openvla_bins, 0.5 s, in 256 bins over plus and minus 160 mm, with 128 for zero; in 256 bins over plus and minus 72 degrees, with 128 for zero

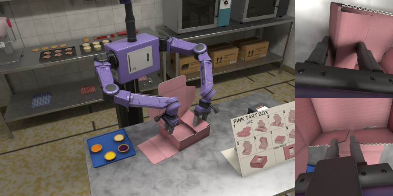R 127 191 1381, -3 75 66, 56 56 -61, 27. L 320 156 1453, -15 90 42, -83 11 -54, 60. Base. Camera 1838, -7 -84 -54

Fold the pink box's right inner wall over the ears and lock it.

128 128 128 128 128 128 75 134 143 142 129 138 110 99 128 128 128
